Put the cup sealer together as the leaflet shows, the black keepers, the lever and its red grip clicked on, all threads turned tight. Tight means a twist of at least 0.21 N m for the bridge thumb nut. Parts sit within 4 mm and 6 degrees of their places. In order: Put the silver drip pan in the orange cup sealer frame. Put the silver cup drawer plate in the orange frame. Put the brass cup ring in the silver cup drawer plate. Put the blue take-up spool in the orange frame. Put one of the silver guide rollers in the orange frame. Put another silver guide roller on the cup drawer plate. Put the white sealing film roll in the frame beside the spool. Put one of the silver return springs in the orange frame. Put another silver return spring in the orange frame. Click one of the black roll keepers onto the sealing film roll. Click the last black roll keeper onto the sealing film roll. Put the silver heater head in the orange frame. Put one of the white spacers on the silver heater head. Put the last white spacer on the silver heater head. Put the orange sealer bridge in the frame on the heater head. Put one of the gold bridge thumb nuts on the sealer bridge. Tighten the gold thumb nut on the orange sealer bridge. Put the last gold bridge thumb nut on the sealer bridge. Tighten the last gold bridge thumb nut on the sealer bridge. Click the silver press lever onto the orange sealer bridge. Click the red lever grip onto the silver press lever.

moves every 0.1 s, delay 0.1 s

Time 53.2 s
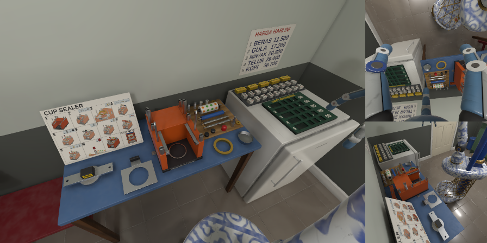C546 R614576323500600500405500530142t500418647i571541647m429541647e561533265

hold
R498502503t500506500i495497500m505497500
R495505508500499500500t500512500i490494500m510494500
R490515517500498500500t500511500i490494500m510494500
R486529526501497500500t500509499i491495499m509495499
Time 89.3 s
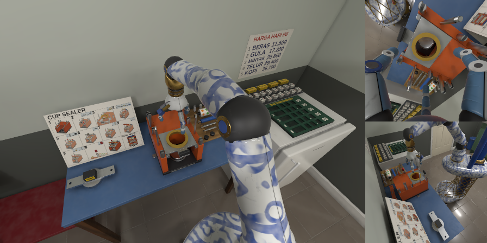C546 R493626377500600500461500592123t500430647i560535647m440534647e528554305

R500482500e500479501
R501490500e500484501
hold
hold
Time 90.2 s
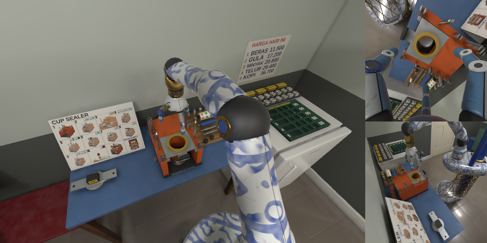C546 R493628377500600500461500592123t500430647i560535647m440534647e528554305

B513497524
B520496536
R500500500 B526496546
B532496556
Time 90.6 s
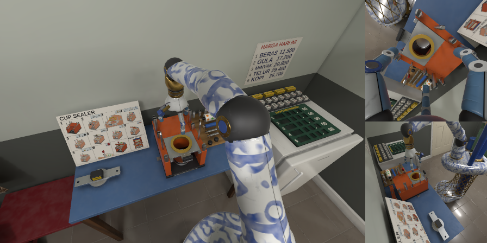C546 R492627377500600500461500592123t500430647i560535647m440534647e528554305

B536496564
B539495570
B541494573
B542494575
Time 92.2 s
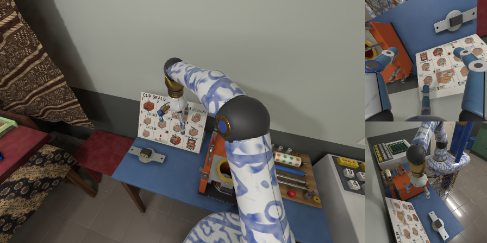C546 R492628377500600500461500592123t500430647i560535647m440534647e528554305

hold
hold
R509497500t500503500i499499500m501500500
R522494499t500509500i494496500m506497500
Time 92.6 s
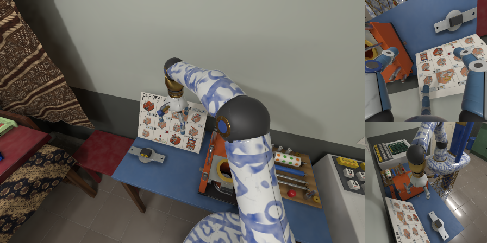C546 R492628377500600500461500592123t500430647i560535647m440534647e528554305

R537496497t500512500i490494500m510495500
R548500496i490494500m510495500
R554504496500501500500t500506500i490494500m510494500
R555505495501502499500i490494500m510494500
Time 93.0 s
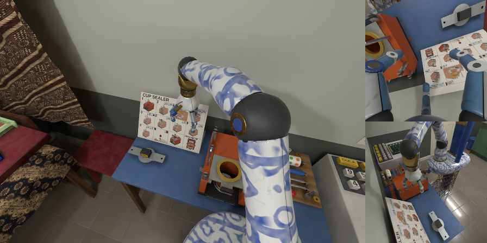C546 R507627376500600500461500592102t500442647i551529647m449530647e535549301

R555506494501505499500t500504500i490494500m510494500
R555507493502508499500t500506500i496498500m504498500
R554508493503509499500t500508500i496498500m504497500
R554509493504509499500t500508500i497498500m504498500
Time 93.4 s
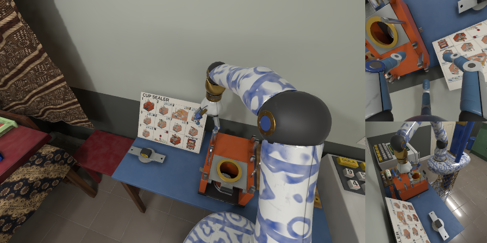C546 R531630374500600502468498595082t500447647i540523647m459524647e544544296

R554510493504511499500t500501500i496498500
R554510492504511499500t500506499i489494498m511494498
R553510492504512499500t500501500i499499500m501499500
R553511492505512499500t500508499i494496499m507496499
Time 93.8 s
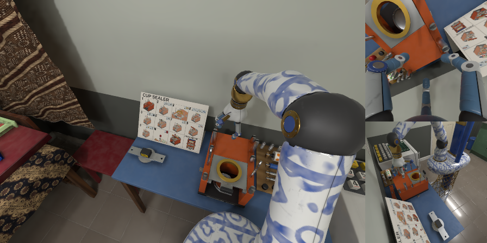C546 R555634372502600508482492598070t500454647i535521646m464521647e551541291

R553512492505512499500t500501500i505503500m496502500
R554513491505512499500i504502500m496502500
R552514490505512500500
R552515490505511500500
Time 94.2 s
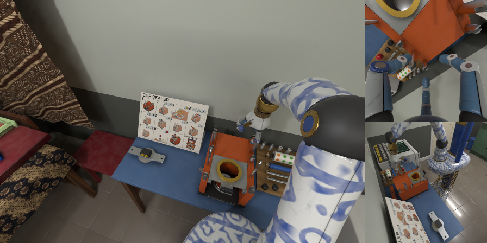C546 R576639369504599514498486599064t500458646i534520646m466520646e557541289

R551516491505511500500
R552518491505510500500
R551519490504509500500
R550521490504509501500
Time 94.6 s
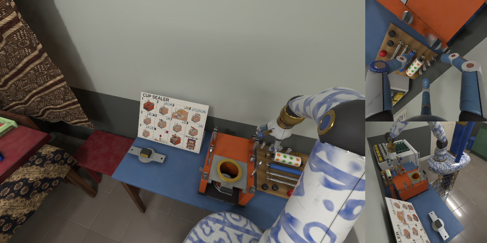C546 R599646365506598520515479597070t500457646i537521646m463521646e566543290

R549523490503507501500
R547526490502504500500
R545530490
R542534490
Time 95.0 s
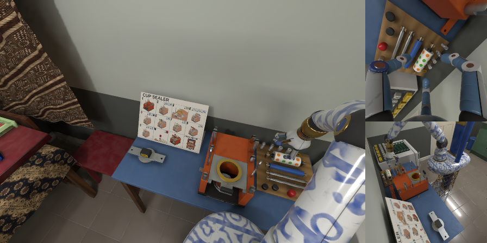C546 R623657361507597524527475593070t500457646i537521646m463521646e579550292

R536539492
R528544493
R518547495
R509548498
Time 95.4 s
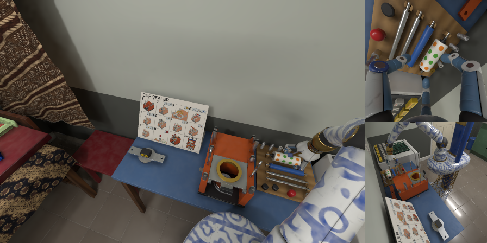C546 R639674357507597524527475593070t500457646i537521646m463521646e592562295

R503540501
R500528503
R499514503
hold
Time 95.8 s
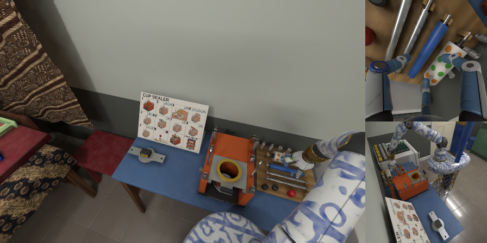C546 R642691357507597524527475593070t500457646i537521646m463521646e599573299

hold
hold
R500500500
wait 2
R500511502501501500500t500502500i498499500m502499500
R500521505t500508500i493496500m507496500
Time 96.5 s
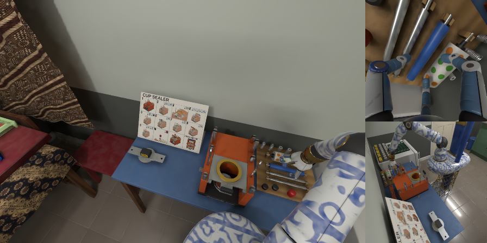C546 R642693357508597525527474593070t500457646i537521646m463521646e599574300

R501523506t500512500i490494500m510494500
R501518505t500512500i490495500m510494500
R501509503t500512500i490495500m510494500
Rt500512500i490495500m510494500
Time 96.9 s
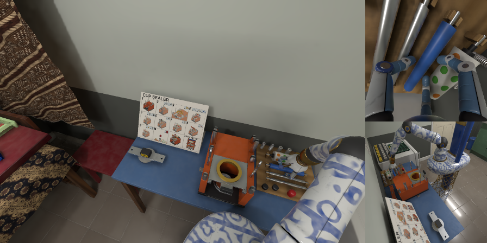C546 R643701360508597525528474592049t500468646i528516646m472516646e602581302

Ri490494500m510494500
Rt500498500i490493500m511493500
Rt500497499i489492499m512492499
Rt500507498i496496497m505496497
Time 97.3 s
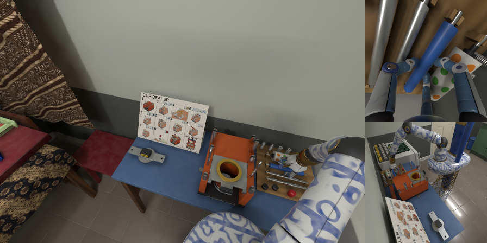C546 R643702360508596525528474592034t500474648i520513648m480513648e602581303

R499501499t500512497i494495495m506495494
Rt500516496i491493493m509493493
R500499500
R500488501t500514495
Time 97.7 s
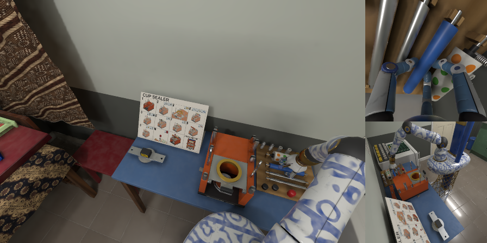C546 R643702360508597525528474592028t500474647i515513646m485513646e602581303

R500473501i495492496m505492496
R499460500
R498454501
R494450503498500501500
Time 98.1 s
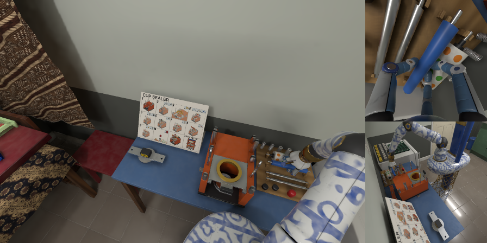C546 R642692360508596525528473592024t500474648i512512644m488512644e599574300

R489450506497500502500
R483452510496499501500i497492497m503491497
R477454512495499501500
R470459515495500502500
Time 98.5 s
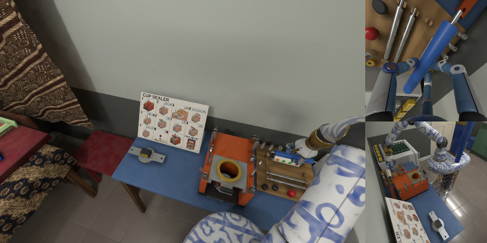C546 R638670362507597522528477593024t500474648i512512644m488512644e590562298

R465464516495500502500
R461469518495500502500i495492497m505492497
R458473519495500501500
R456478519495500501500
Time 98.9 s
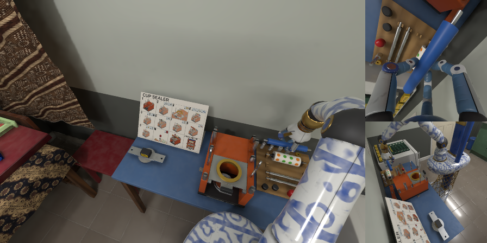C546 R623654369505599515528484595024t500474648i512512644m488512644e578555300

R454482520495500502500
R454486519495500502500
R453490519496500502500
R451494519496500502500
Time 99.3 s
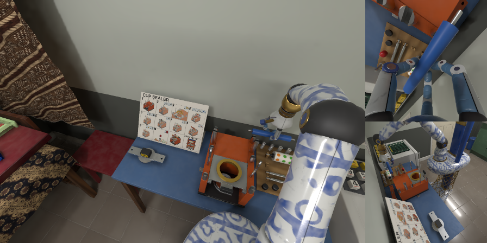C546 R606647376503600509528490595024t500474648i512512644m488512645e568554303

R451498518496500501500
R451503517496499501500
R452506516497500502500
R460510513498500501500
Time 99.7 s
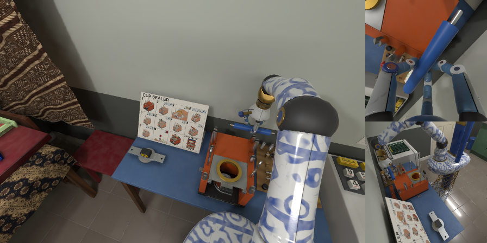C546 R581645384502600502528498596024t500474648i512512644m488512645e560556309

R469513509
R483516505
R494516501500500501500
R499510500
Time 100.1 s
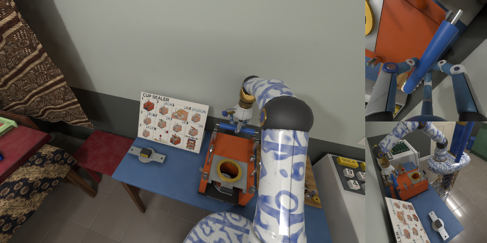C546 R568651388501600500528500596024t500474648i512512644m488512645e555560313

hold
hold
hold
hold
hold
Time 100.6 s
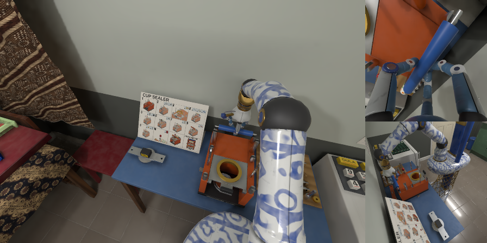C546 R567654388500600500528500596024t500474648i512512644m488512645e555561314

hold
R501501499
R501503499500501500500
R501506499
R500508499
R500509500
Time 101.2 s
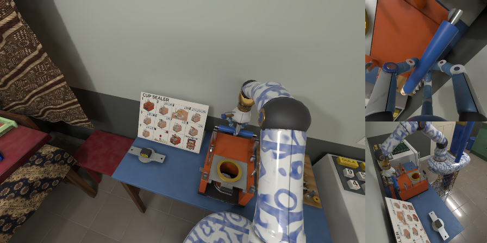C546 R568655388500600500529500596024t500474648i512512644m488512645e555561314

R500509500
R500509500
R500508500
hold
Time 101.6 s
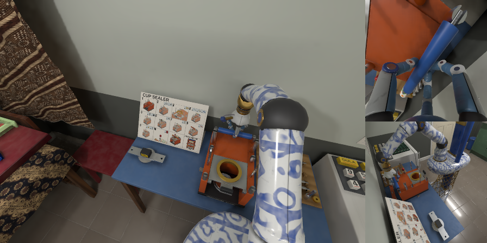C546 R568659388500600500529500596024t500474648i512512644m488512645e555563315

R500501499
hold
hold
hold
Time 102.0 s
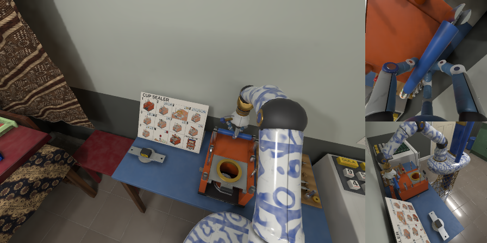C546 R568661388500600500529500596024t500474648i512512644m488512645e555563316

R500500500t500507497i498496498m502496498
R500501501t500499500i499500500m501500500
R500500501i501500500m499500500
R500496500t500499500i502501500m498501500
R500482499t500499500i503501500m497501500
R502469499t500498499i503501500m497501500
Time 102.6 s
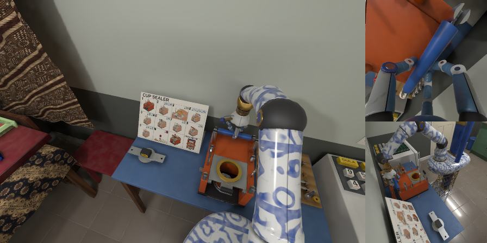C546 R568661388500600500529500596028t500472648i513513644m487513645e555563315

R508470499t500493499i510503501m489504501
R516479499t500492499i514505501m486505501
R531489496t500495500i513504502m487503502
R545496492499500500500i508502501
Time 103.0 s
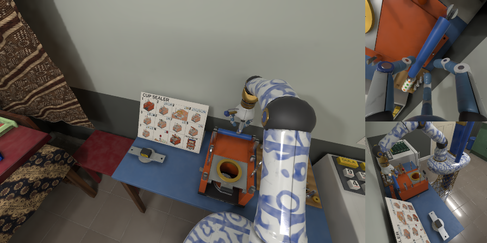C546 R570650388500600500529500596040t500467647i520515645m480516645e556559312

R551504488m496500501
R551510485498500501500i502500500
R549514482498500501500
R547518479498500500500
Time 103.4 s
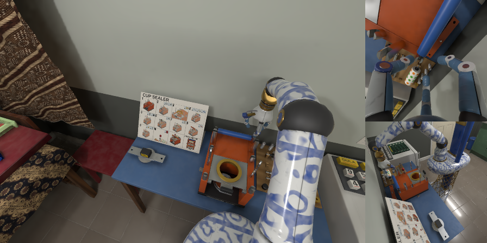C546 R592650383499600498529502596055t500464647i530518646m470518647e566561312

R544520477498500500500
R543522477497500500500
R541525475497500500500
R539527474498500501500
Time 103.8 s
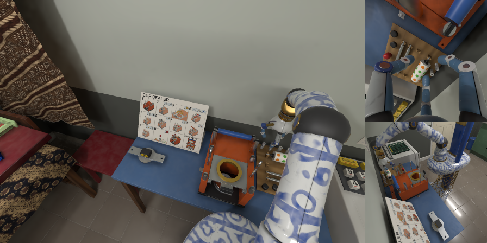C546 R610657375499600495529505596055t500464647i531518646m470518647e577566311

R536529472498500501500
R534531472498500500500
R531533472
R529535471499499500500
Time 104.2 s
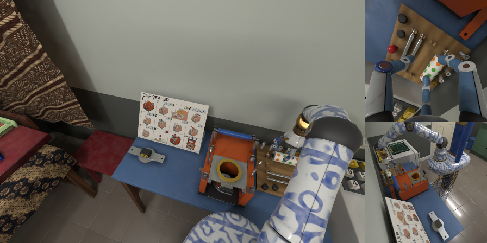C546 R628672362497600491529509595055t500464647i531518646m470518647e586572309

R523536474
R517536479
R509531488
R502525495
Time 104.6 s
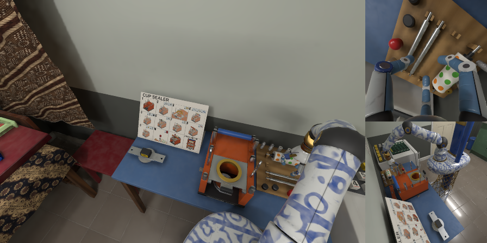C546 R639688351497599490528510595055t500464647i531518646m470518647e595579308

R499514498
hold
hold
hold
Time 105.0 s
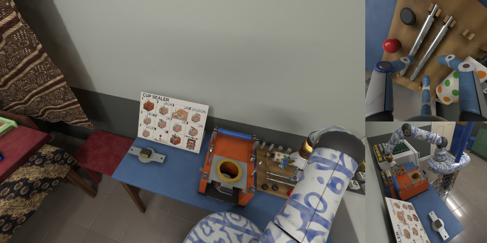C546 R639695349497599490528510595055t500464647i531518646m470518647e596583309

hold
hold
R500510500t500504499i498499500m503498499
R500520500500501500500t500510499i493496500m508495499
R500522499t500513500i490494500m511494500
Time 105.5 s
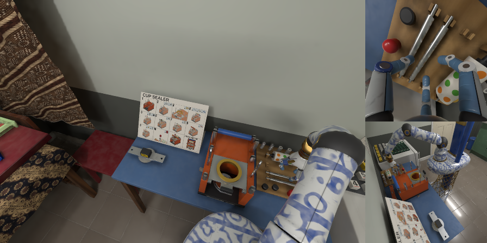C546 R640695349497600490528510595055t500464647i531518646m470518647e597584309

R500518498t500512500i490494500m510494500
R500510499t500512500i490494500m510494500
Rt500511500i490494500m510494500
Rt500501499i495497500m501500500
